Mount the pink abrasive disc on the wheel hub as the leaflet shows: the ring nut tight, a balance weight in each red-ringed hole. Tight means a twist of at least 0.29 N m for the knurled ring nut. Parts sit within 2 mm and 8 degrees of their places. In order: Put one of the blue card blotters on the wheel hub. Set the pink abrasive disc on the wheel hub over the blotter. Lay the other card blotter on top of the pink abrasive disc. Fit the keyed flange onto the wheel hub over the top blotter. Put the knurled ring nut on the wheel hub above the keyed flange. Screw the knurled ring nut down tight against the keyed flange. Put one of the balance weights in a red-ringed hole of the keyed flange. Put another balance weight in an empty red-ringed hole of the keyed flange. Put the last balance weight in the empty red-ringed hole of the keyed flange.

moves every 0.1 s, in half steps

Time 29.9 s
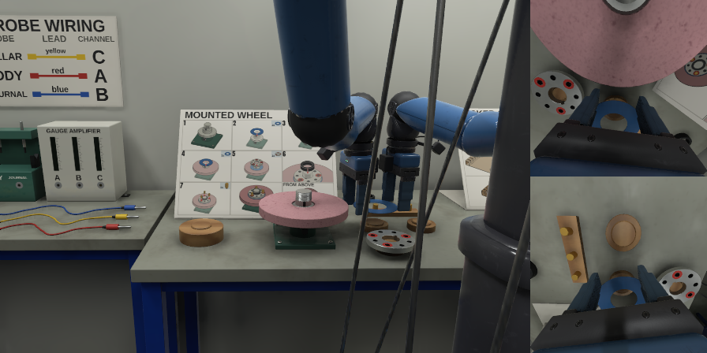C515 R578582491499600500521500402066e606525417 L553582486501600500479500598065e521519412

R500500500500500500500 L500500500500500500500
hold
hold
hold
hold
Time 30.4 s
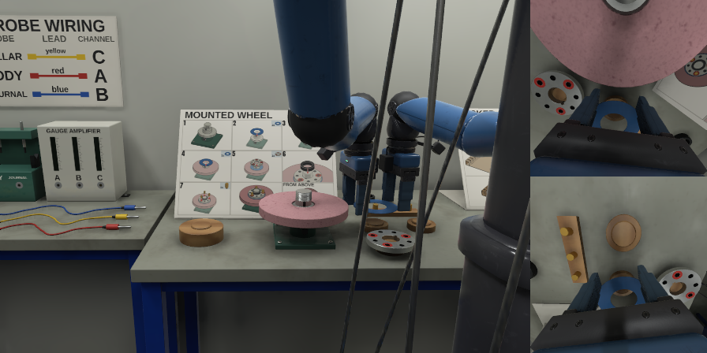C515 R578582491499600500521500402065e606525417 L553582486501600500479500598065e521519412

R496490502499500502500 L505488503501500498500
R492478502498498503500 L507472504500498496500
R482450499500496504500 L500446500500496496500
R471426495501494503497 L488426493501494498500
R450428488499492502509 L466428483501492498500
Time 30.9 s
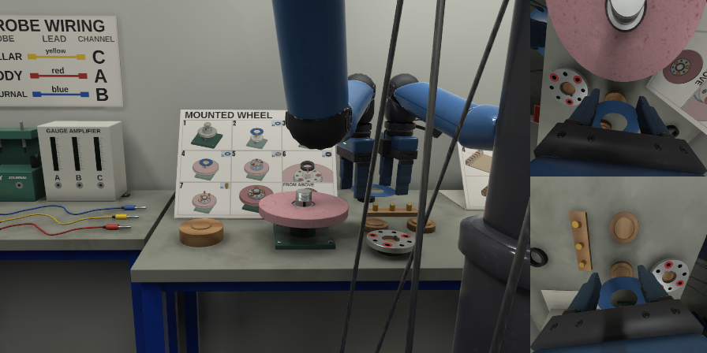C515 R575570491499600500524500403066e606525418 L550570485501600501475500597065e520520411

R428442480498492503500 L445442476499492497500
R414464477498492503500 L430464474499492497500
R406482474498492503500 L424484473501494498500
R405492473500492504500 L420496471501494498500
R406496472500492504490 L420498471501494498500
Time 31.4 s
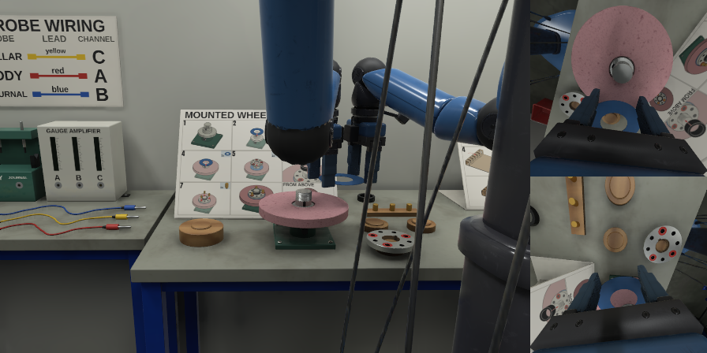C515 R553564485499600499531500405066e599523421 L528564477502600501468500595065e512524402

R406498472500492504500 L421500469501494498500
R406500472498492503500 L423500470501494498500
R415502475 L431504475499494497500
R429504478500496504505 L448506482
R455504486 L474506492
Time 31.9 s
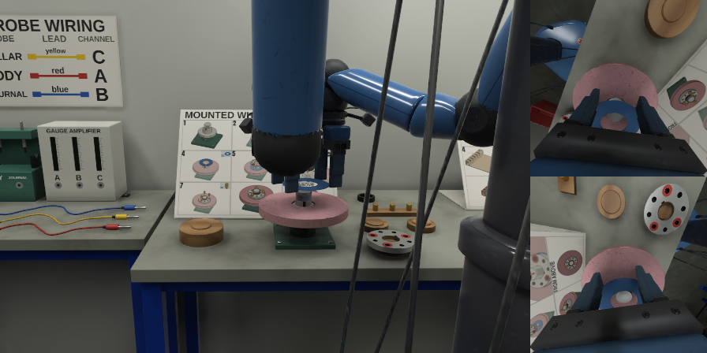C515 R535565479500600499535499406059e590521424 L510565470502600500464500593066e507526392

L498502499
L510498503501500498500
L508498502
hold
hold
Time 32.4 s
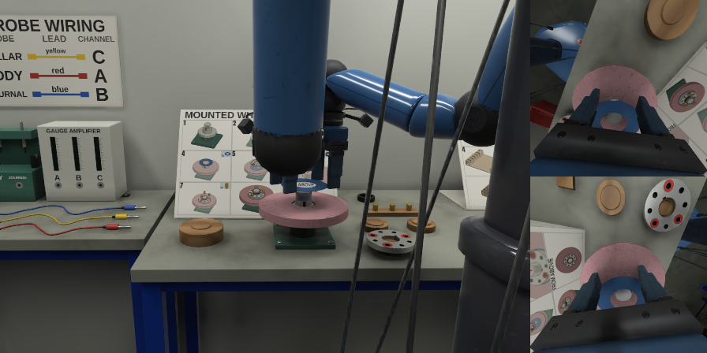C515 R533565479499600499536500407066e589520424 L509565470502600500464500593065e507526392

R490516497 L504518500
R490534497 L504536500
R492540498 L506542501
R492536498 L506538501
R492524498 L506526501
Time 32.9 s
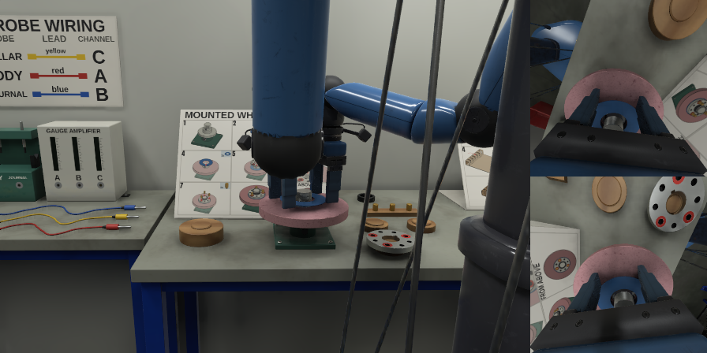C515 R533574479499600499536499407066e590521423 L509574469502600500464501593065e507526390

R494514499501500503497 L505516503
R497506501501500503496 L502506501
R500502500500500504510 L498502499501500498509
R503500502499500502508 L497502498
R504500500 L497502498
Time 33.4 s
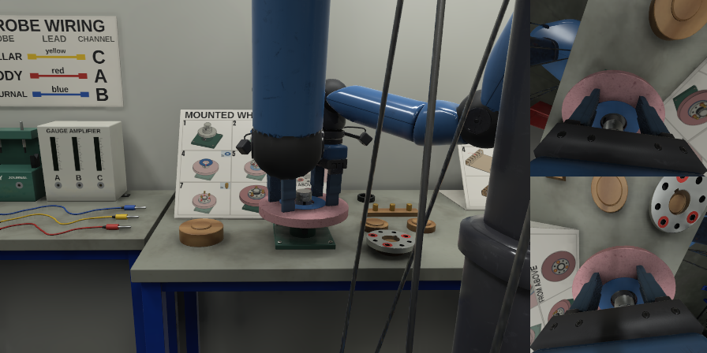C515 R533575479498600499536500407066e590521423 L508575469502600501464500593065e507526390

L497502498
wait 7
R501502503
hold
hold
hold
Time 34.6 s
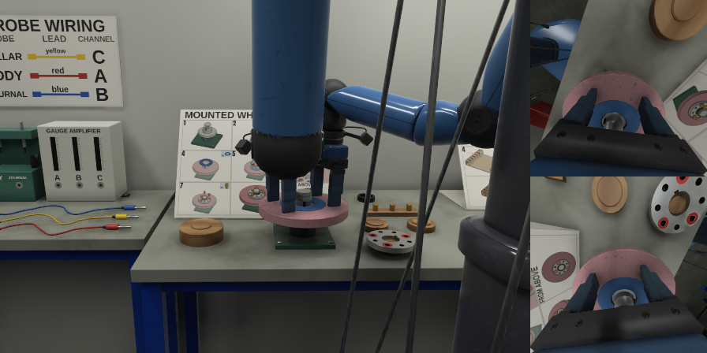C515 R534575479498600499536500407074e591521423 L508575469503600501464500593074e507526389

R505502503500500500495 L495502497500500500494
R508500502 L490500497500502500500
R508490498500508500500 L490490501500508500500
R504480493500516500500 L494480506500516500500
R503484490500518500500 L500482509500518500500
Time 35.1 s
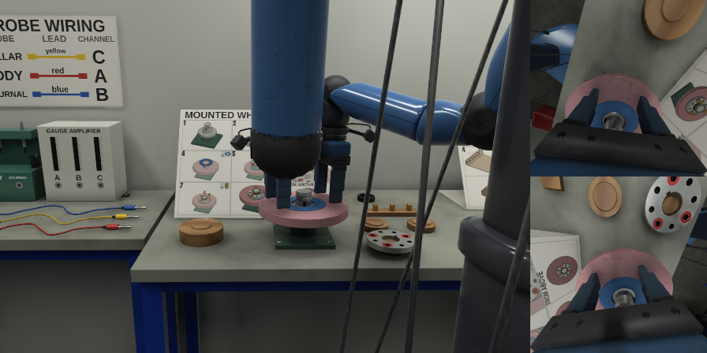C515 R535572479497600500529500404069e592522422 L506573470503600501471500596068e506526390

R505494491500518500500 L500494512500518500500
R504508493498516499500 L500508509500514500500
R500516496498510499500 L498516503500510500500
R499516497500504500500 L499516502
R498510499 L500512500
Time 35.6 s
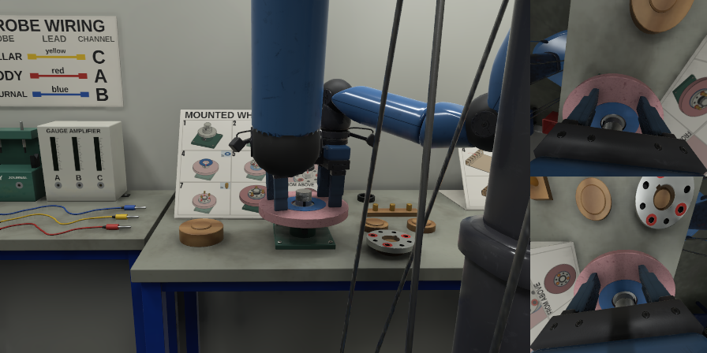C515 R536575477497600500519500402068e593522421 L506575471503600501481500598068e506526392

R497504498 L504504500
R494504499 L509504500
R489504499 L511504501500500500500
R489504499 L511504501
hold
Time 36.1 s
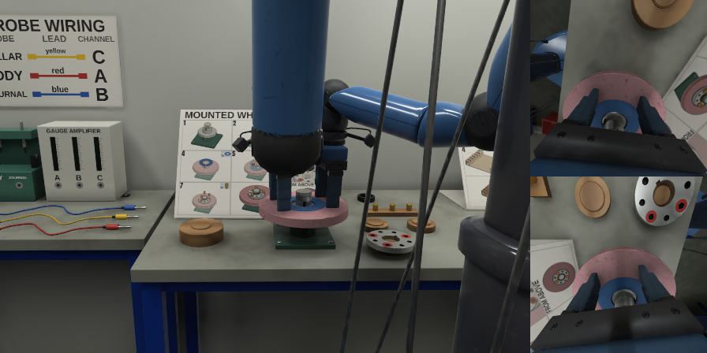C515 R534575477498600500519500402069e592522421 L508575471502600500481500598068e507526392

R496504500 L503502502
hold
R500504500499498502506 L497502501500500500506
R502504501 L495502502
R504504500 L493502501
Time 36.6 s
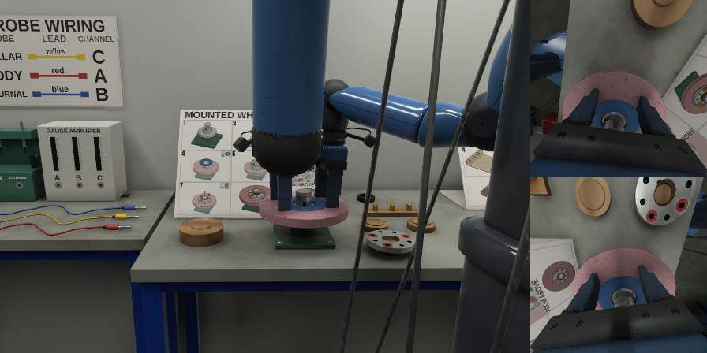C515 R534575477497600500520500402069e592522421 L508575472502600501481500598074e507526392

R506504501
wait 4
R502504501
hold
hold
R502486501 L498486499
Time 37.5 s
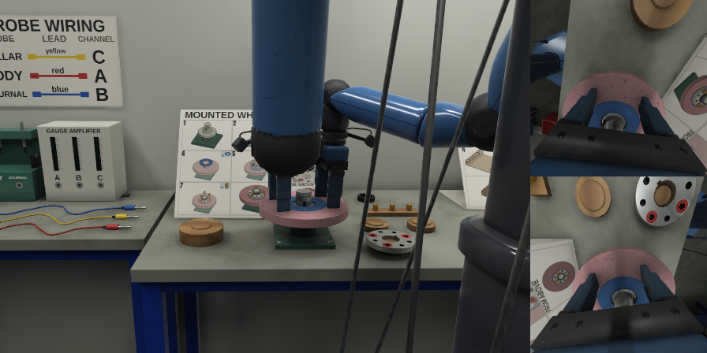C515 R534575477497600500520500402074e592522421 L507575471502600500481500598074e507526392

R504468500 L501468498
R518448496500498500500 L518448492501496498500
R536442488500494500500 L541442484501494498500
R560462479499490502500 L567462471500490500500
R578488473499486502503 L588486463498486499503
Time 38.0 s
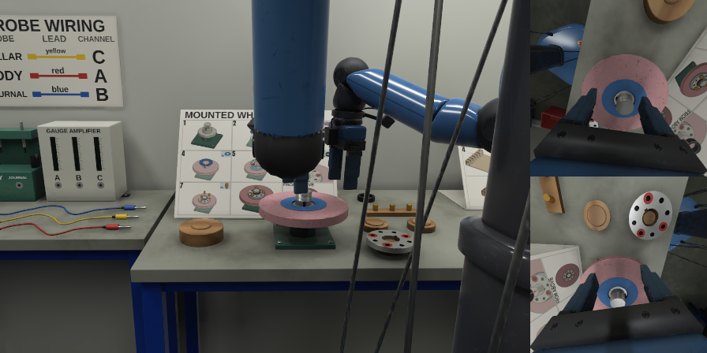C515 R544564474496600499525500403074e597524418 L518564467503600501475500597074e508526390

R586500473499484502500 L596498460499484497500
R586500473500486500504 L595500462499486497504
R584500474500486500500 L595502462499486497500
R582502473498484499500 L594502464499484497500
R580508472497484501500 L592506463501484498500
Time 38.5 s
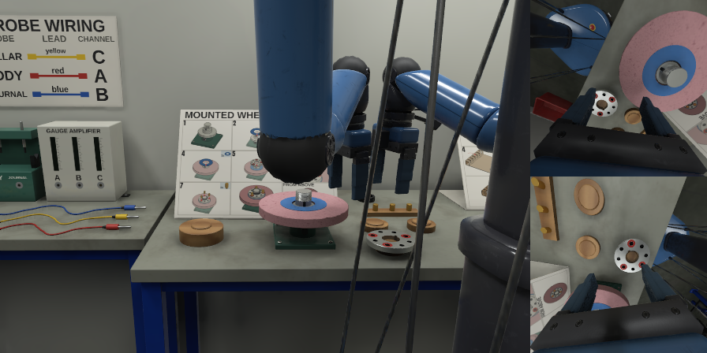C515 R568564467495600498539500408078e610526404 L544564457504600502461500592078e509526386

R574518475499486502500 L587518464501486498500
R551550483500492500500 L560550475499490497500
R526578491 L529578489499496497500
R509576496 L508578498
R500558500 L500560500
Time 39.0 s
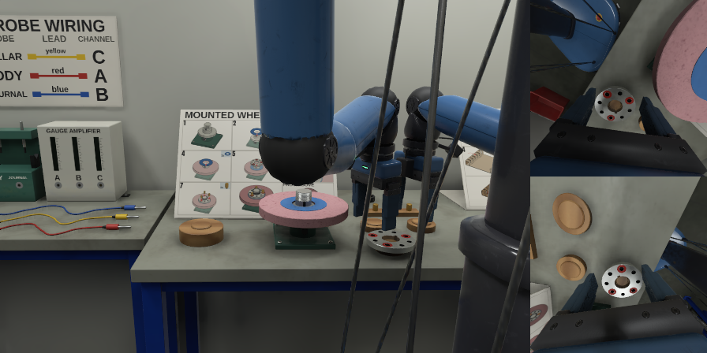C515 R578579463495600497544499410078e616526394 L555579452504600502456500590078e510526384

R497532501 L499534502
hold
R501500498
hold
hold
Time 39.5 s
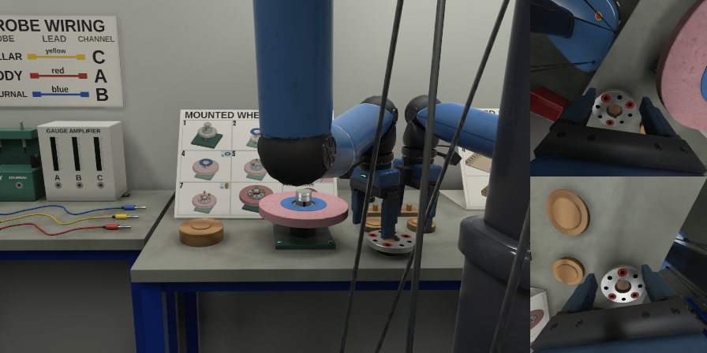C515 R577582463495600497544500410078e616526394 L555582452505600502456500590078e509526384

hold
hold
hold
L502500501
hold
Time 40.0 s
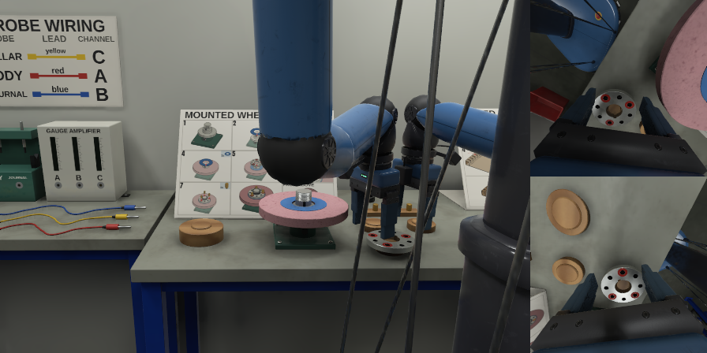C515 R577582463495600497544500410078e616526394 L555582453505600502456500590078e509526384

hold
hold
R500520500 L501520498
R501538498502498501500 L501538498
R503538499 L501540498
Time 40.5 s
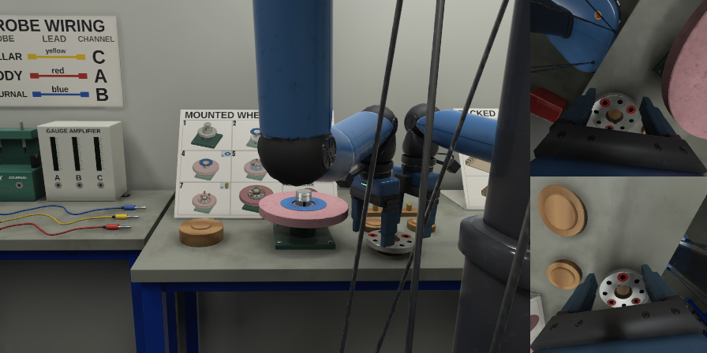C515 R577587463495600498544500410078e616526393 L555587452505600502456500590078e510526384

R503528499500500500500 L501530498
R500518500 L500518500
R500510500 L500510500
hold
R500502500 L500502500
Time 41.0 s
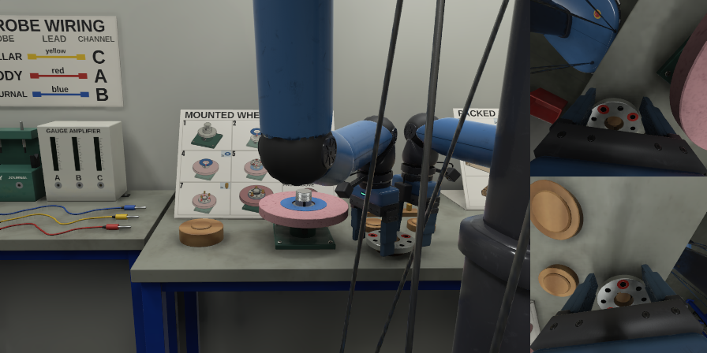C515 R578591463495600498544500410078e616526393 L555591452505600502456500590078e510526384

R498500499500500500488 L500500500500500500488
hold
hold
hold
hold
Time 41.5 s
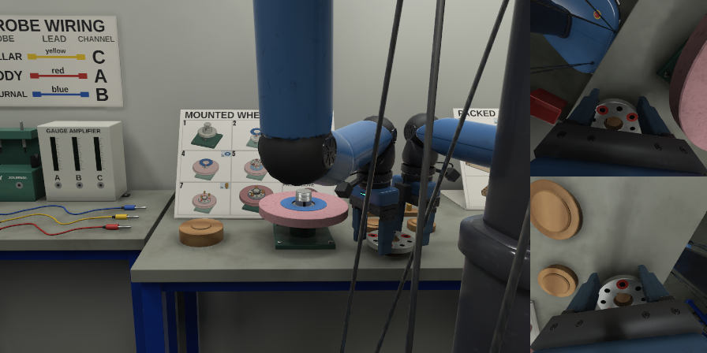C515 R578591463495600497544500410068e616526393 L555591452504600502456500590067e510526384

R499500502500500500497
L503500499501500498497
hold
hold
hold
R495500497502504501500 L505500503500504500500
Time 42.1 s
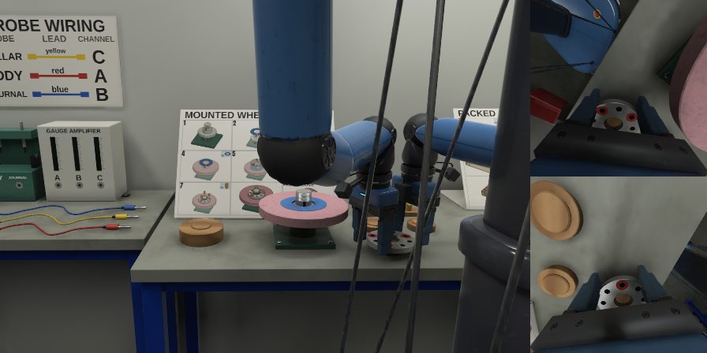C515 R578591463496600497544499410066e616526394 L555591452504600502456500590065e509526383

R494500494502510501500 L506500506500510500500
R495500493501516503500 L507500508501516498500
R494500490500522504500 L505498512500522496500
R494498490499528502500 L506498515500528496500
R495498488499534502500 L506498517501534498500
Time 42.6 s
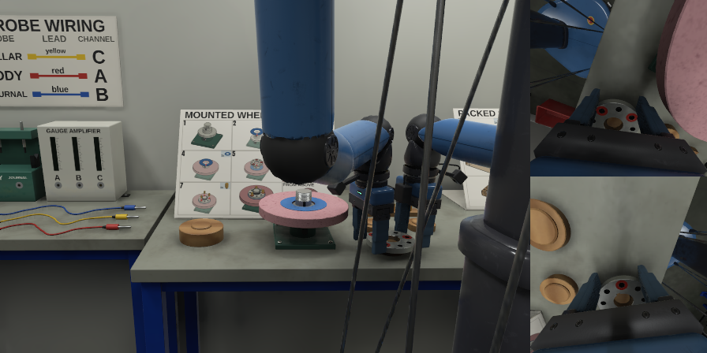C515 R579591461497600499526500404066e617526391 L554591454504600501473500596065e510526385

R494498485500536504500 L506498517501536498500
R494498485500536504500 L507498516500538496500
R492498486500536504500 L509498517500538496500
R491498488501536503500 L509498517500536496500
R491498488501536503500 L510498515500536496500
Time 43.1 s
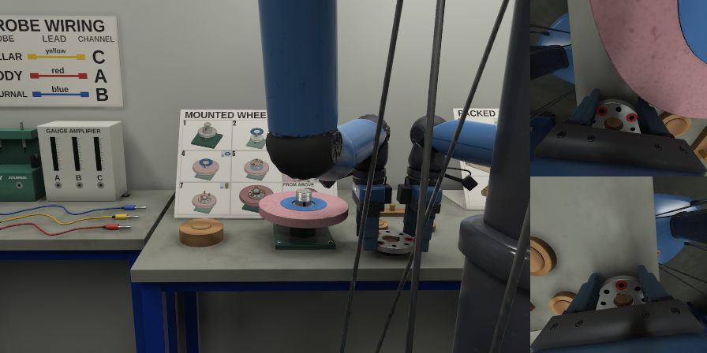C515 R579591457497600500493500400067e620525387 L554591459504600499507501600065e512526389

R491498488500536504500 L511498513500536496500
R488498489500536504500 L511498513500538496500
R488498489501536503500 L512498511500538496500
R487498490502536504500 L515498511499536497500
R486498492502536504500 L513498510499536497500
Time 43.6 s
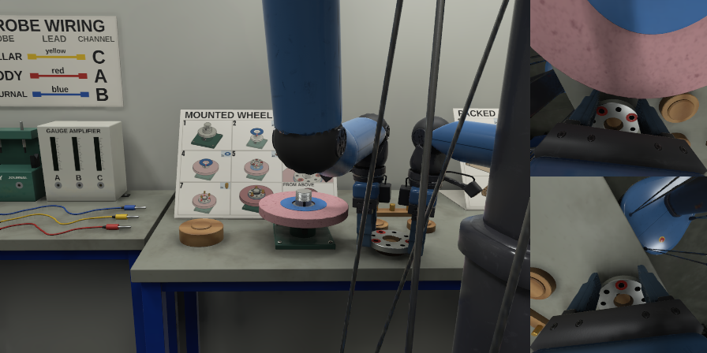C515 R578591452497600502460501408067e622525384 L555591463503600498540500592065e515525394

R483498493500534504500 L513498510499536497500
R483498493500532504500 L514498508499534497500
R486498497502528504500 L513498505499530497500
R488498498502522504500 L512498502498524496500
R490498501502512504500 L508498498498514496500
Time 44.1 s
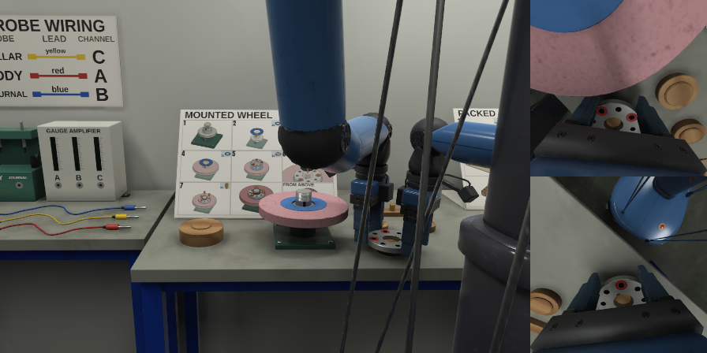C515 R577591450497600503439500421067e624524384 L557591466503600497561500579065e517524397

hold
hold
R493498505501500503522 L506498494499502497523
hold
hold
hold
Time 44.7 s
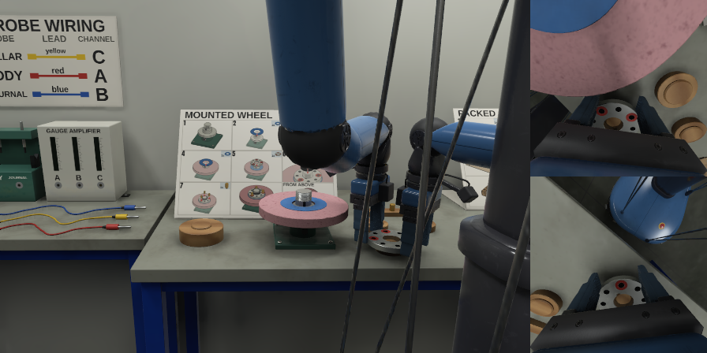C515 R576591450497600503437500422072e624524384 L557591465503600497563500578071e517524397

hold
hold
L498500499498498499500
R503498499500496500500 L496500500498494499500
R506498501500490500500 L493500501500490500500
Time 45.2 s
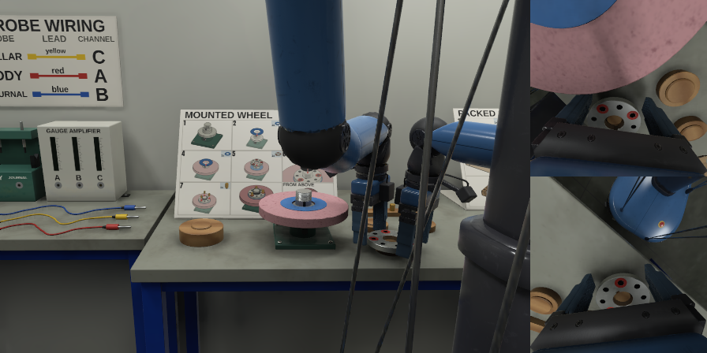C515 R576591450496600503438500421089e624524384 L557591465504600497561500579088e516524397

R507500504500482500500 L493500496500484500500
R508500507500476500500 L493500492500478500500
R506500510502472501500 L493500489500472500500
R505500512502468501500 L494500487500466500500
R506500513500466500500 L494500485500466500500
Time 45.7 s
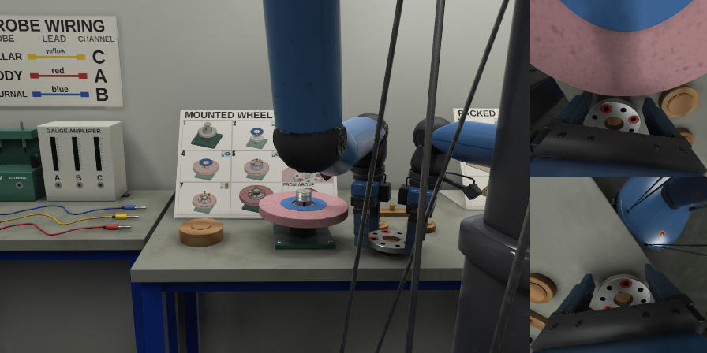C515 R578591453495600503459500409089e623524384 L555591463505600498541500591088e515525394

R506498515500466500500 L496500486500466500500
R504498514500466500500 L496500486500466500500
R504500514501466498500 L494500485500466500500
R503500515501466498500 L496498486500466500500
R501500514500466500500 L499500486500466500500
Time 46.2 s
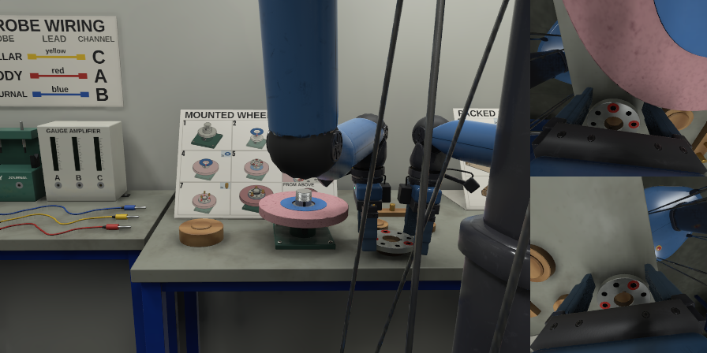C515 R579591457495600501490500400089e620525386 L554591459506600500510500600088e512526389

R501500514500464500500 L502500485500466500500
R498498515500464500500 L502500485500466500500
R498498515500466500500 L502500485500466500500
R498500515500466500500 L502500485500466500500
R497500514500468500500 L503500486500466500500
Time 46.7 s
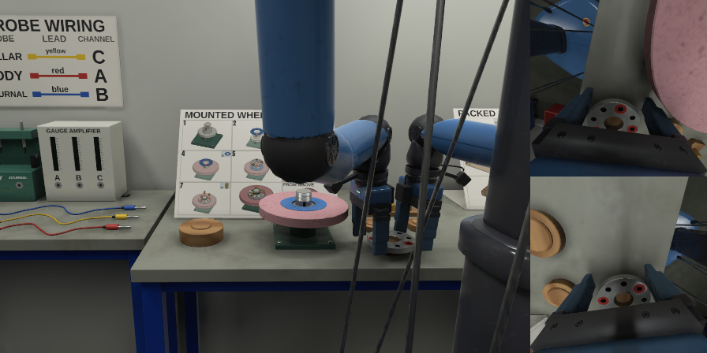C515 R578591461495600499524500403089e617526391 L554591455505600502477500597088e510526385

R496498511500470500500 L505500487500468500500
R497500510500474500500 L504500489498474499500
R497500510502480501500 L502498492498480499500
R497500505502488501500 L502498497500488500500
R499498502500496500500 L501500498
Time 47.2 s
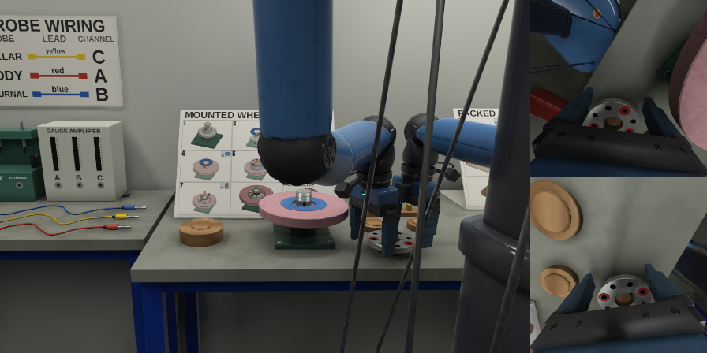C515 R578591463495600498544500410089e616526393 L555591452505600502456500590088e510526384

hold
hold
R501504498 L500502500
R502506497500502500478 L503504499499500502478
hold
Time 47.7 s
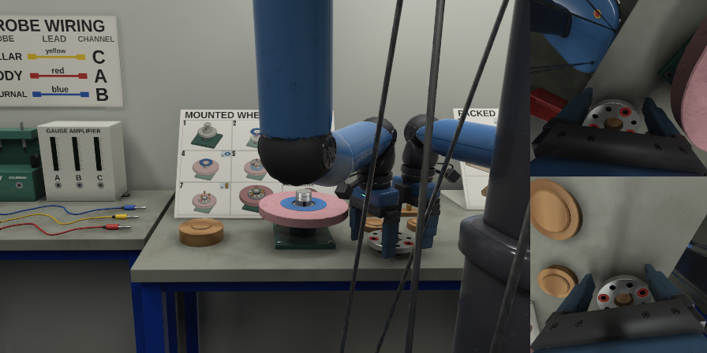C515 R578592463495600498544500410089e616526393 L555592452504600502456500590088e510526384

hold
L500500500
hold
hold
hold
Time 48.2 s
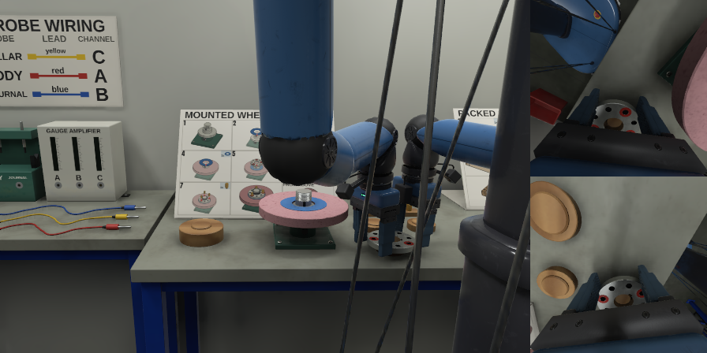C515 R578592463495600498544500410067e616526393 L555592452504600502456500590066e510526384

R495500497500500500497 L503500502
R493500496 L505500503
R489500496 L510500503
hold
R500500500500500500500 L500500500500500500500
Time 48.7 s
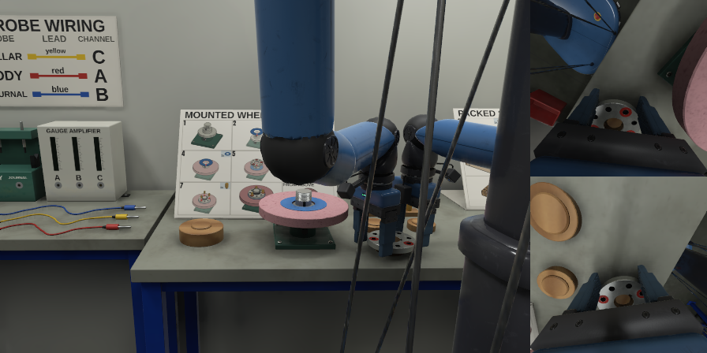C515 R578592463497600499544500410066e616526393 L555592452503600501455500590067e510526385

hold
hold
L500500500
hold
R498498499499500502523 L500500500501500498522
R497498498
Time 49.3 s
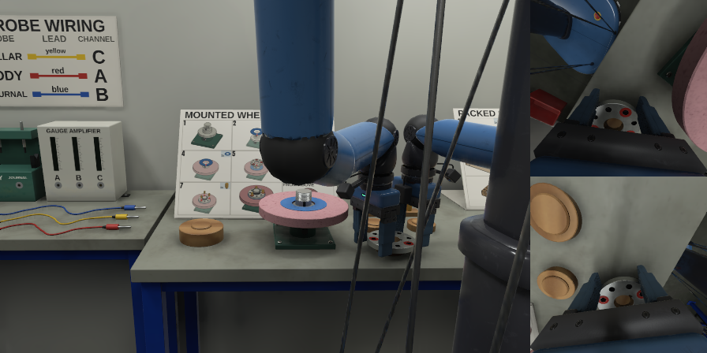C515 R578592463497600498544500410066e616526393 L555592452503600502456500590066e510526384

R494498499498500503500 L502498501502502497500
hold
R500500500499500502500 L500498500501500498500
R500500500499498502478 L500500500500500500480
R500500500 L500500500500500500500
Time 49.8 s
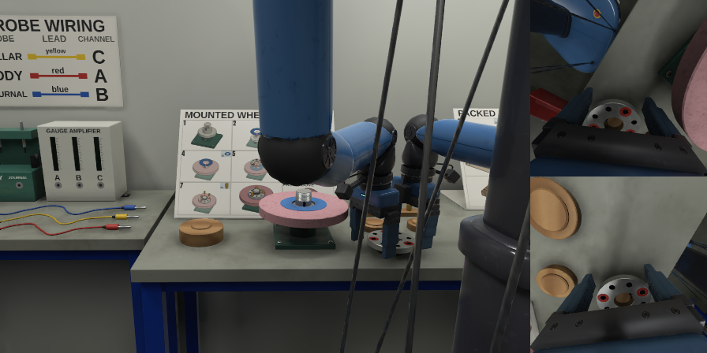C515 R577592463495600497544500410088e616526393 L555592452505600502456500590088e510526384

R500500500500500500500
hold
hold
hold
L503500502501500498497
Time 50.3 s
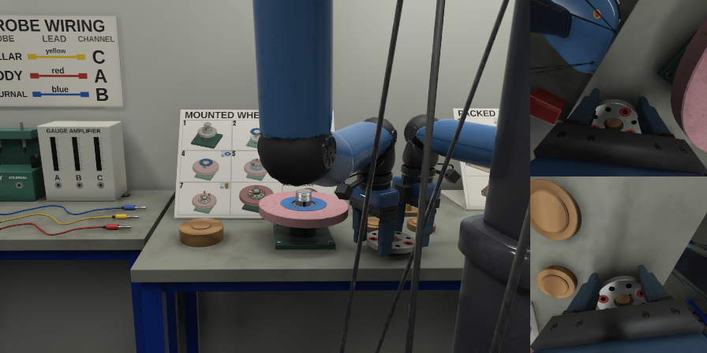C515 R578592463495600497544500410067e616526393 L555592452505600502456500590067e509526384

R496500500 L506500501
R492500498 L508500502
R490500497 L511500504
R489500496 L513500505
R487500495
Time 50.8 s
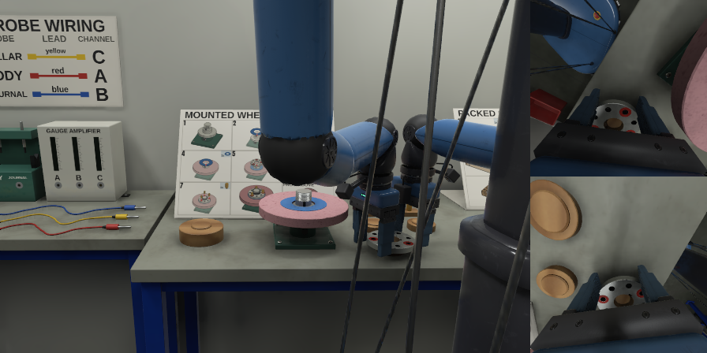C515 R578592463496600498544500410067e616526393 L555592452504600502456500590065e510526384

hold
hold
R488486493499502506500 L514486508500502496500
R488470493499506506500 L513470510500506496500
R491452492500516504500 L513450514503516495500
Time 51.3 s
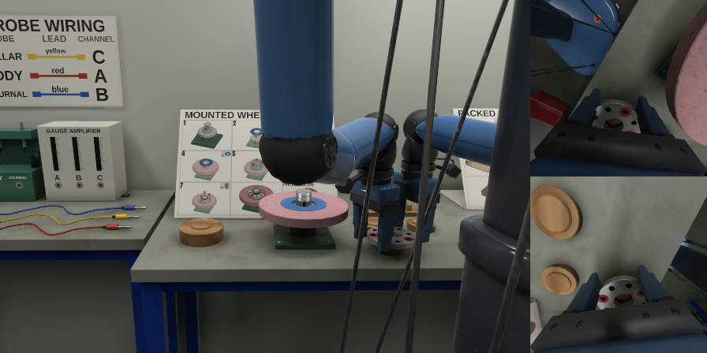C515 R578588462497600498541500409067e616526393 L555588452503600501459500591065e510526384

R491438488498526503500 L511436518503526495500
R489428487499532506500 L507426520504532493500
R482428487499536506500 L502424522504536493500
R474434490499538506500 L495432525501538494500
R464442495499538506500 L486442529501538494500
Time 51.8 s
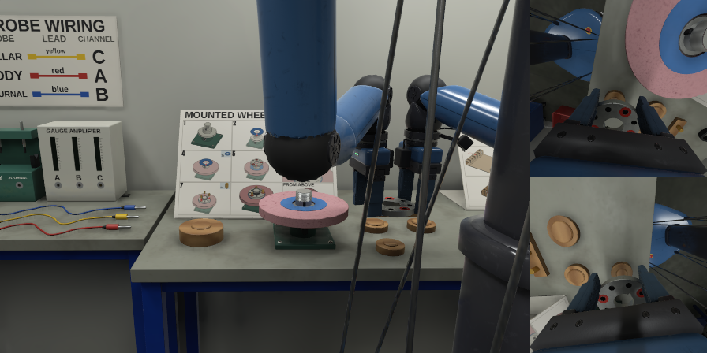C515 R576571459497600500511500401067e617526391 L551571457503600500489500599065e511526387

R452452500499538506500 L477452533501538494500
R441462503501538507500 L469462535501538494500
R431472509501538507500 L459472536501538494500
R420480512501538507500 L451482537501538494500
R413486515502538505500 L446488538500538496500
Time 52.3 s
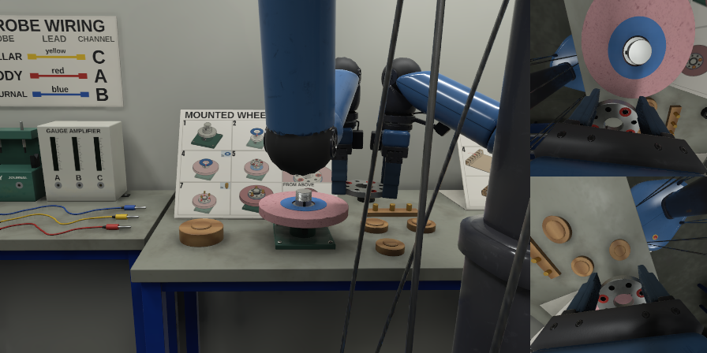C515 R562564460497600500475500403067e613527400 L537564467503600499525500597066e512525393

R408490517502536505500 L442494538498538495500
R404492519503536506500 L442496538498538495500
R405492522503538506500 L442496538500538496500
R405490522503538506500 L443496536498538495500
R408490521503536506500 L446496531498538496500
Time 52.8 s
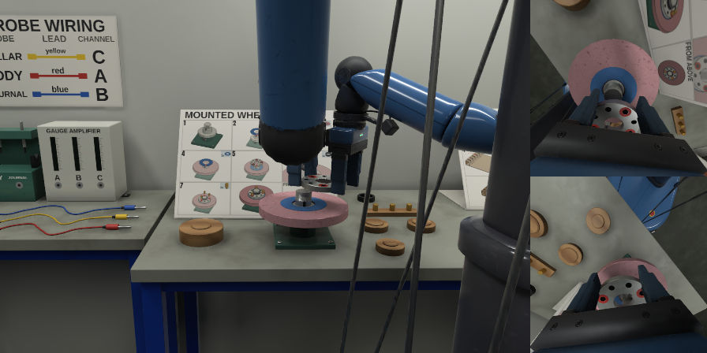C515 R540564464498600501443500418067e600525411 L519563478503600498557500582066e509524401

R418490518503530506500 L455498523498532496500
R436492516503522506500 L469498514498524496500
R460492514505512507500 L486498504
L503498495
R491490508504502505500
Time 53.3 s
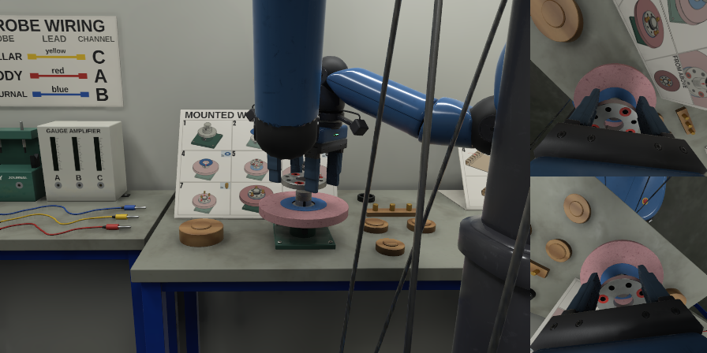C515 R530564466498600502433500426067e593523416 L511563483503600498567499574065e508523406

hold
R489492507
R488496509 L508504491496502495500
R486508508503502506500 L507514492496504495500
R487518506503504506500 L509524492495506497500
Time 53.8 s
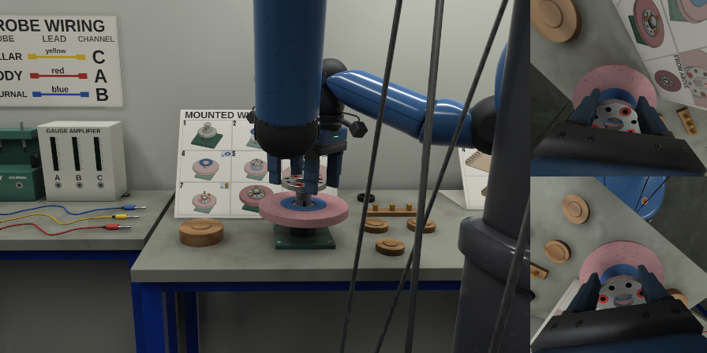C515 R530565466498600501431499427067e592523416 L512565483503600498569500573066e508523406

R489518507504504505500 L510524490
R491512508 L510520490498502496500
R491514508 L509522489
R489520507 L508526491
R488516509 L508522491
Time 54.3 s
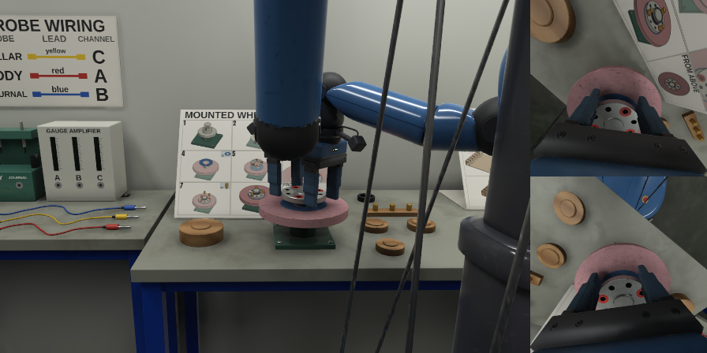C515 R530571465498600502431500428067e593523415 L512571483503600498569499572066e508523405

R489510507 L508518491
R489510507 L508516491
R489510507 L508516491
R492504507 L506510494
R494500503 L503504495
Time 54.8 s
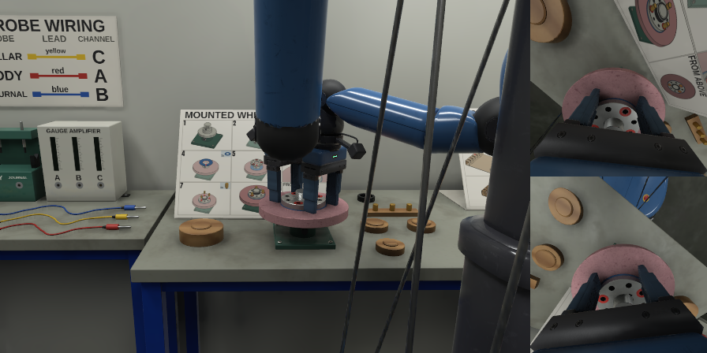C515 R530575465497600503430500428067e594523415 L512575483503600498570499572066e507523404

L503504495
hold
hold
R494500503501500503517 L503504495497500498519
hold
hold
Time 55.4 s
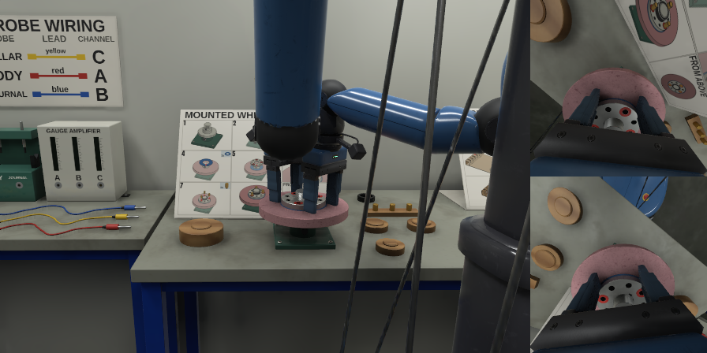C515 R530575465497600503430500428068e594523415 L512575483504600497569499572065e507523405

hold
hold
hold
R501488498502498501500 L498492499500500500500
R500470500502496501500 L496474500502500501500
